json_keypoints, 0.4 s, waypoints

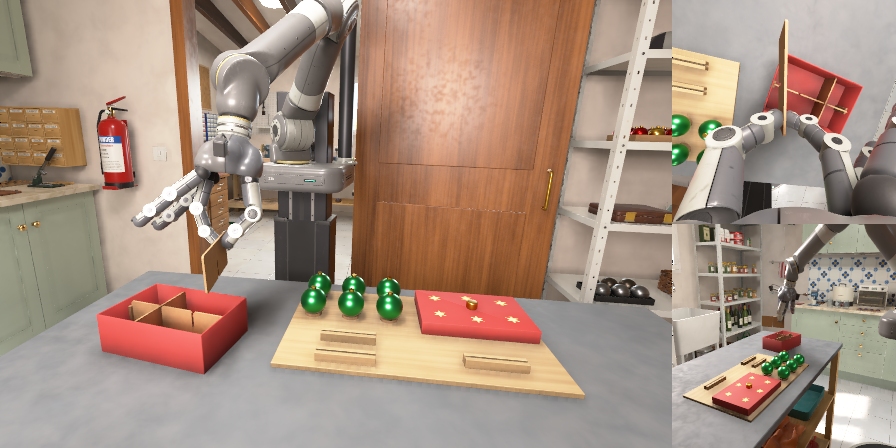R 664 76 195, 28 -3 -96, 24 -97 10, 0, tips 0 -12 175, 30 126 155, 0 8 178, -30 121 160. Camera 1202 390 370, -95 -20 -24, -21 98 3
{"arm": {"points": [631.1, 79.7, 309.8, 661.9, 86.1, 193.6, 666.7, 66.8, 195.5], "thumb": [0.0, -11.8, 175.1], "index": [30.3, 126.4, 155.3], "middle": [0.0, 8.0, 177.7], "ring": [-30.3, 121.1, 160.1]}}

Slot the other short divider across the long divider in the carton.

{"arm": {"points": [627.1, 52.5, 271.0, 657.9, 48.8, 154.7, 656.9, 28.9, 156.8], "thumb": [0.0, 5.2, 166.9], "index": [30.3, 126.5, 155.2], "middle": [0.0, -19.4, 162.2], "ring": [-30.3, 126.2, 155.0]}}
